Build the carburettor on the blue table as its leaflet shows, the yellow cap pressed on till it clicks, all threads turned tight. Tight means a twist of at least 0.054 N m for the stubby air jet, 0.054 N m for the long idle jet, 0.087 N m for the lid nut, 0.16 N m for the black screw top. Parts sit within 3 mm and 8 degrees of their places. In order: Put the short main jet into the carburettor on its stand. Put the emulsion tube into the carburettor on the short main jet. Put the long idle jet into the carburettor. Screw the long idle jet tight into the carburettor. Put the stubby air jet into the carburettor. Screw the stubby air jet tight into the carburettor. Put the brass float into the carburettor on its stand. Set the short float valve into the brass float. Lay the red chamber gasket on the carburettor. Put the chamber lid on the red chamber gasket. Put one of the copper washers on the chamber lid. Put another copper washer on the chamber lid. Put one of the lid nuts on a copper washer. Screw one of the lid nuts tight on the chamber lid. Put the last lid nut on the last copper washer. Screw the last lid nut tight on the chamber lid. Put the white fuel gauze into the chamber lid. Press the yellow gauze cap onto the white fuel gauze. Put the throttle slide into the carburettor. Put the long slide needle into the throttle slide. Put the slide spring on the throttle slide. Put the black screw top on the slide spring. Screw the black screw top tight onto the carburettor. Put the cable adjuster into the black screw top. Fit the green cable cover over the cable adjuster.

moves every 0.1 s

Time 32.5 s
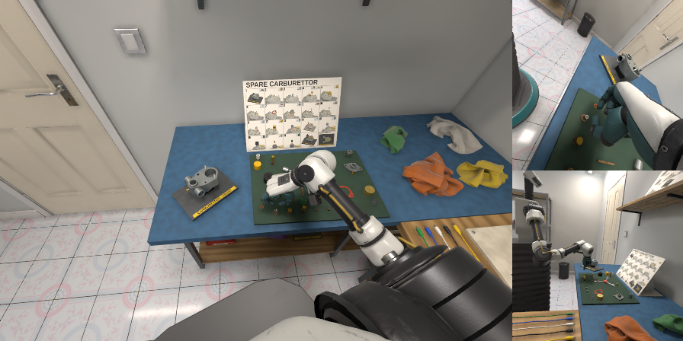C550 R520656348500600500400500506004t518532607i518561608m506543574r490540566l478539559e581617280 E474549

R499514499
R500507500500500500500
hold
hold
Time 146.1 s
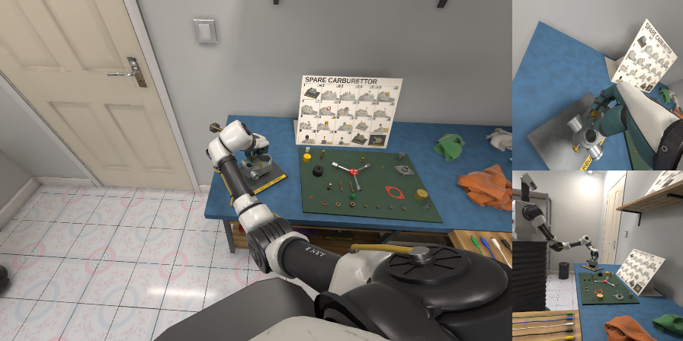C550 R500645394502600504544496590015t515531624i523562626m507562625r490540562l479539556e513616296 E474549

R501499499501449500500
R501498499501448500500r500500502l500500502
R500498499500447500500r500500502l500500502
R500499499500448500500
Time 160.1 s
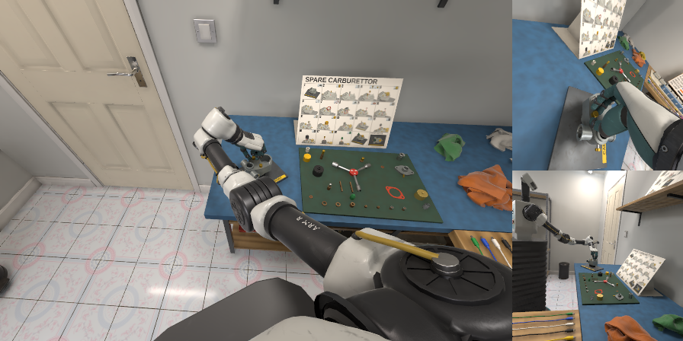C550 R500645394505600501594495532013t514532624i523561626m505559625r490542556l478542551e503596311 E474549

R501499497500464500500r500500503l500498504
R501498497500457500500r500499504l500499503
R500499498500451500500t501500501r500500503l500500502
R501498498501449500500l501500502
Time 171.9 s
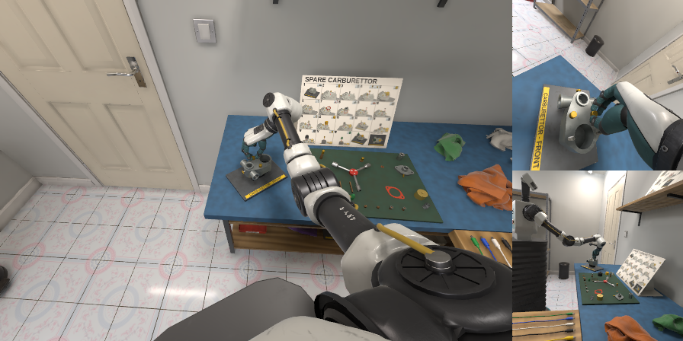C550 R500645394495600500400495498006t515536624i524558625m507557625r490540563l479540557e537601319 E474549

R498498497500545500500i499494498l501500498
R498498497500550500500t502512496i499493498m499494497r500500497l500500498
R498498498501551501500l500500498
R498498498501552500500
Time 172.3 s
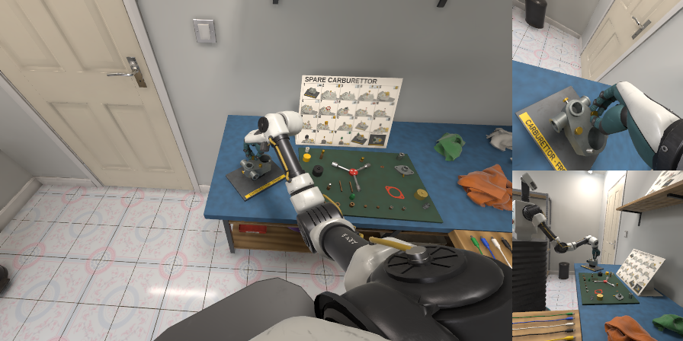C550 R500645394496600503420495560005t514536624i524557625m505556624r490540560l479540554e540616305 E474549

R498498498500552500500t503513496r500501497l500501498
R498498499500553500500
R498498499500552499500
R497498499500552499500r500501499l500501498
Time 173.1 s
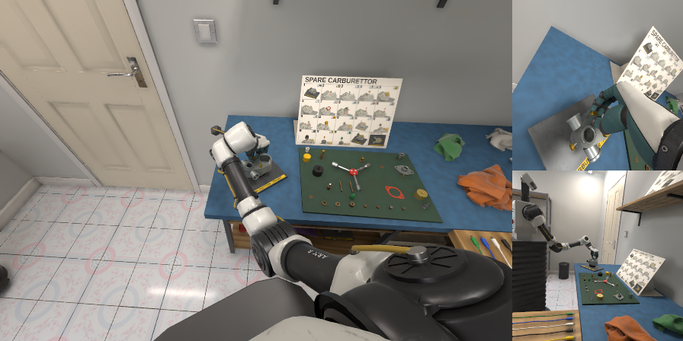C550 R500645394501600504550495586004t515537624i524557625m505555624r490541557l478541551e512616297 E474549

R498498500499551499500
R498498500500547499500m501496499r499501499
R499498500500540499500
R499498500499533499500t503510497i498495498m500497499r500501500
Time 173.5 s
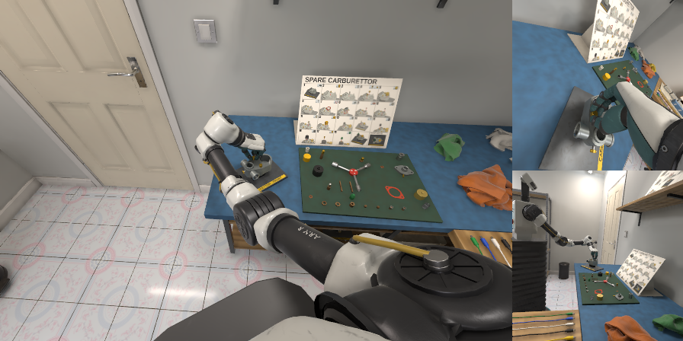C550 R500645394504600503592495538004t514537624i524557625m506556624r490542556l478541551e504601309 E474549

R499498500499521500500t502503499i499498499m499498499r501500500
Rt501499500i500501500m499500499
Rt502496500i501504500m500502499r500499500
R500498498m500502499
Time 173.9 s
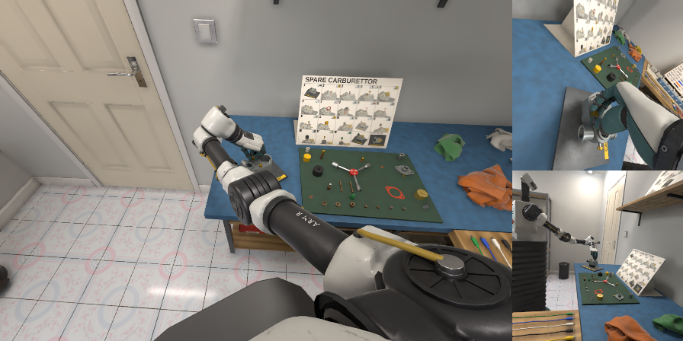C550 R500645395505600501598495520008t514535624i524558625m505558624r491542556l478542551e502593314 E474549

Ri500503500m500502500
Rt500499500
hold
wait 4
R500498498500487500500t500499500m501501500r500498503l500499504
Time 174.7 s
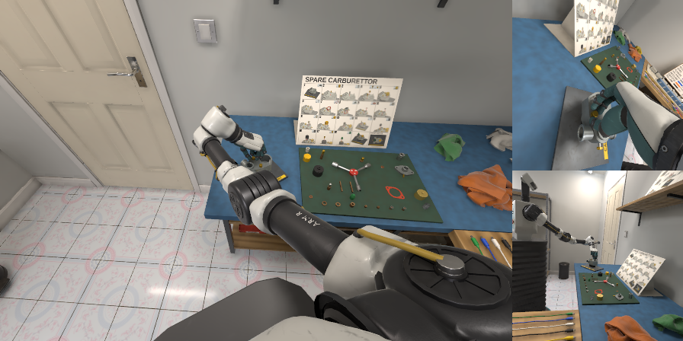C550 R500645394505600501598495520012t515533624i524561625m505560624r490542556l478542551e502593314 E474549

R500498498500474500500m501502501r500499506l500499503
R500499496500465499500i500501501l501498503
R500498497501458500500r500499503l501499504
R501499497501453500500i500501500m500501500r500500502l501499504
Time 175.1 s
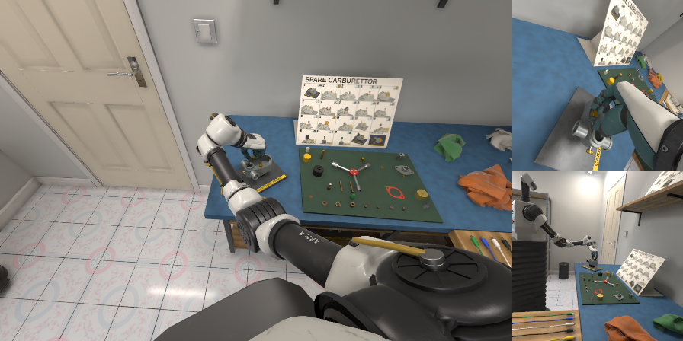C550 R500645394504600502579496561014t515532624i524562626m506561625r490540562l479539555e507608303 E474549

R502499498501449500500m500501500r500500502
R501499498500447499500t500499501r500500502l500500502
R501499498500446500500r500500502l500500502
R501499499500446500500r500500502
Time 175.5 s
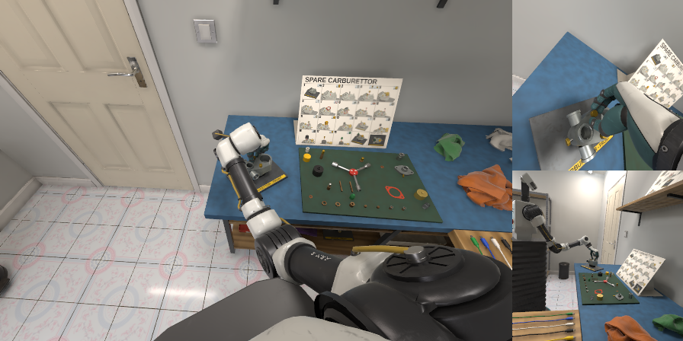C550 R500645394501600504517496598015t515532624i524562625m506562625r490540564l479539558e518619294 E474549

R501499499501447500500
R501499499500446500500
R501499499499446501500
R501499499499446501500t499498500
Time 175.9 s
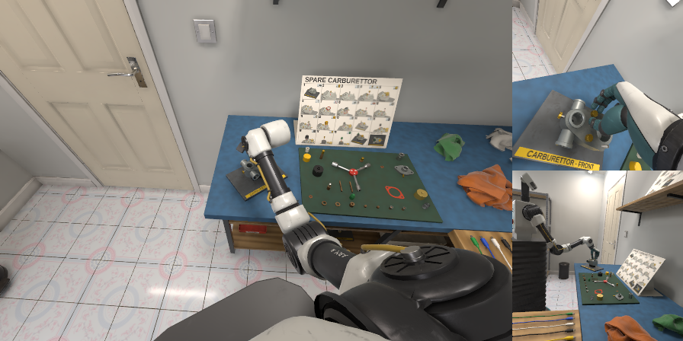C550 R500645394499600504445496584015t516532625i524562625m506562625r490540565l479539559e534620299 E474549

R501499500500445501500
R501499500500447501500
R501499500499451501500
R500499499499460501500t498498500
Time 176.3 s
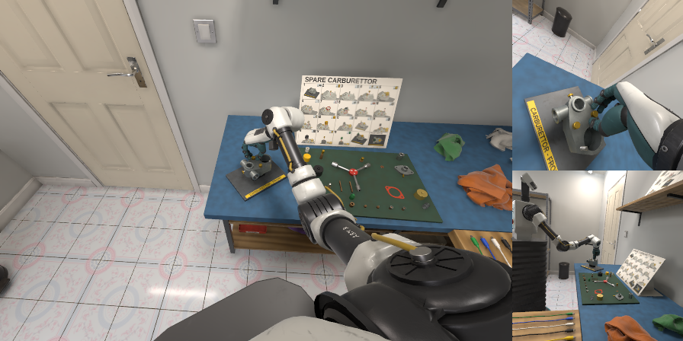C550 R500645394496600502403496525015t516532624i524562625m506562625r490540565l479539559e540609313 E474549

R499499499499476501500
hold
hold
Rt499503500i500496500m500496500
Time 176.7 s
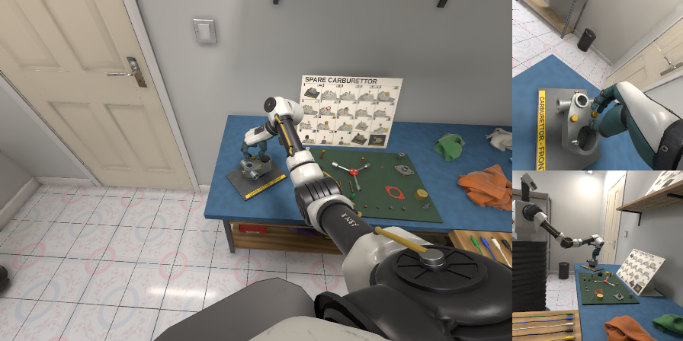C550 R500645394495600501400495504016t515531624i524562625m506562625r490540565l479539559e539603318 E474549

Rt500504500
Ri500495500m500496500
Rt500504500i500495500m500501500
Rt500504500i500495500m500501500
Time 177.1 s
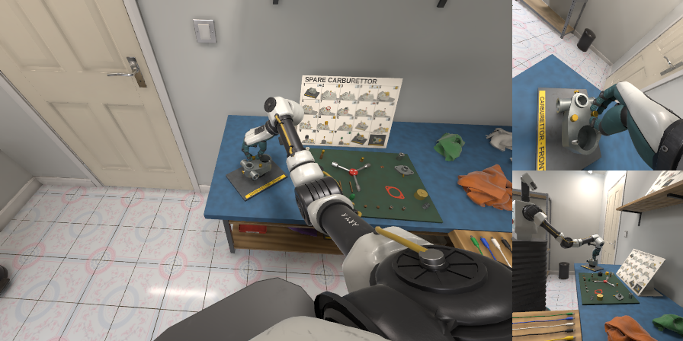C550 R500645394495600501400495504009t515534624i524558625m506559625r490540565l479539559e538603318 E474549

Rt500504500i499498500
R500499498t500501500m500499500
Rt501508497i498495498m500496498r500500499l500500499
Rt502514495i498491497m500492497r500500497l500500497
Rt503517493i498490496m500491496l501500497
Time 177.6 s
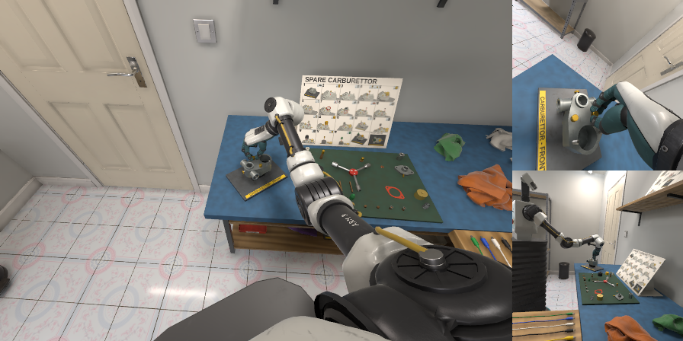C550 R500645394495600500400495504005t515537624i524556626m506559625r490540564l479539558e539604318 E474549

R500498499500503500500r500500497
R500498499500513500500t502517494i498490496r500500497l501501498
R500498498500524500500l500500498
R500498498500531500500r500500497l500500498
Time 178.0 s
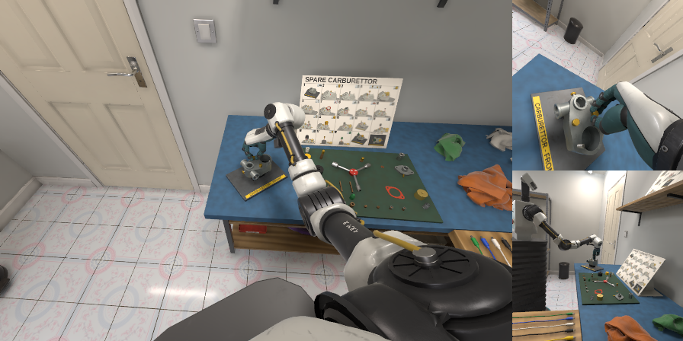C550 R501645394495600501404495527004t513538624i524554625m507560625r491540560l479540555e541608314 E474549

R499498498500534500500t503516494i498492497m499491496r500500497l500500498
R499498499500536500500
R499498499501536499500t506515494m499490496r499501498l500501498
R499498499501536499500
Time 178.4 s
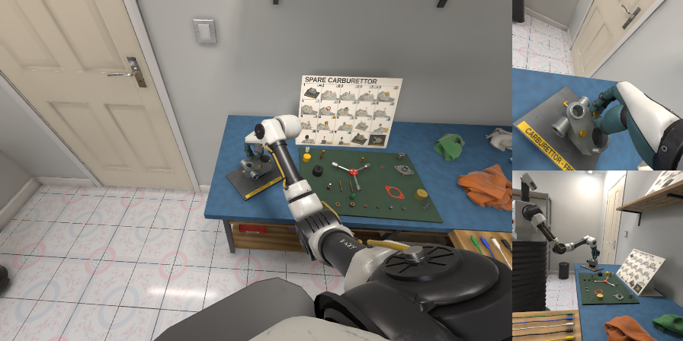C550 R500645394497600503428495569003t511539623i524553625m506560625r490540558l479540553e540617304 E474549

R499498499500535500500
R500498499500532500500t508515495r500501499l500501499
R500498499500526499500
R500498500501516499500t509515495m499489495r500501499l500501499
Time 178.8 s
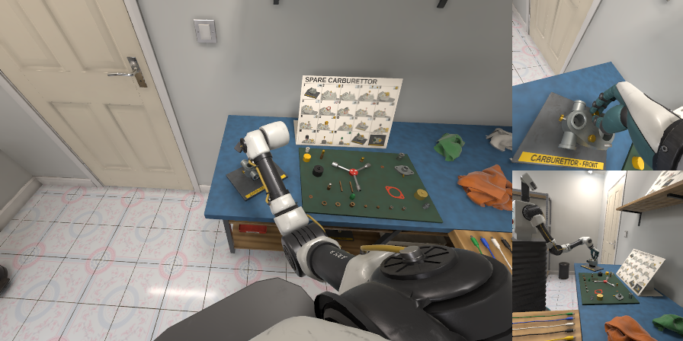C550 R500645394498600504462495592002t511539623i524552624m506560626r490541557l478541552e532621297 E474549

R501498500
hold
Rt510515495i499496499m500488495r500502499
hold
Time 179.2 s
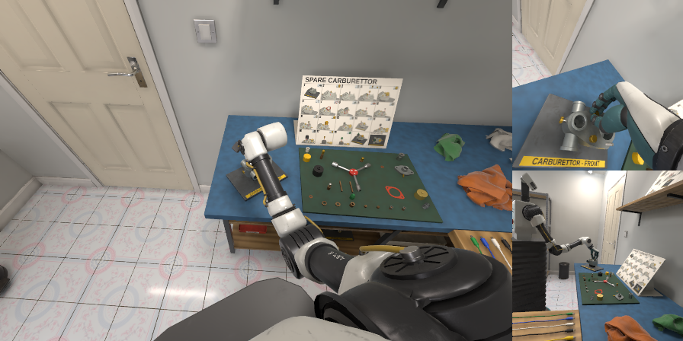C550 R500645394498600505464495593001t516539623i524551624m506560625r490543556l478542551e531621296 E474549

Rt505515494
Rt502514495
Rt498505498i499499499m500495498
Rt497498500i500501500m500501500
Rt497496500i500503500m500503500
Rt498495500i500505500m500505500
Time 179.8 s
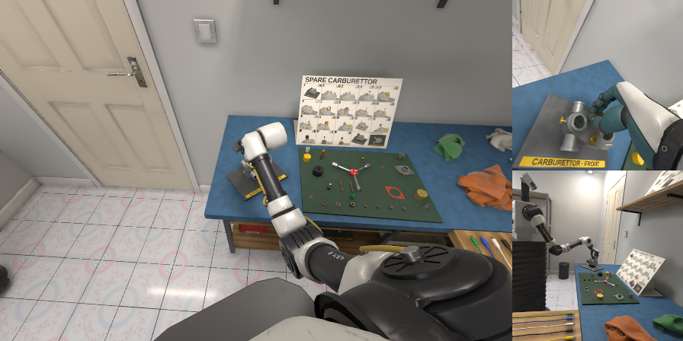C550 R500645394498600505464495593004t518538623i524552624m506561626r490543555l478542551e531621296 E474549

Rt498495500i500505500
Rt499497500i500504500
Ri500502500m500499500
hold
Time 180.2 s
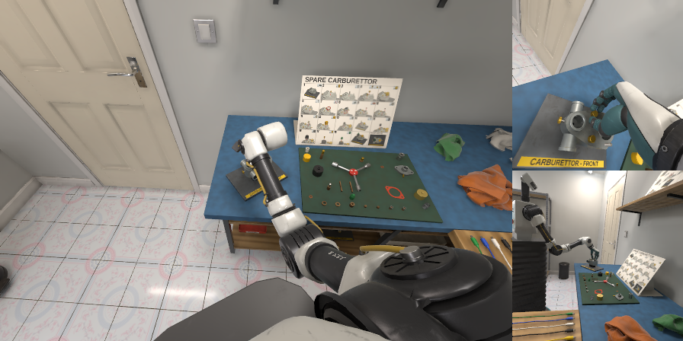C550 R500645394498600505464495593013t516533623i524559625m506565626r490543555l478542551e530621296 E474549

Ri500499500
hold
hold
R500499499500486500500t500501500i499497499m500499500
R500499499500471500500
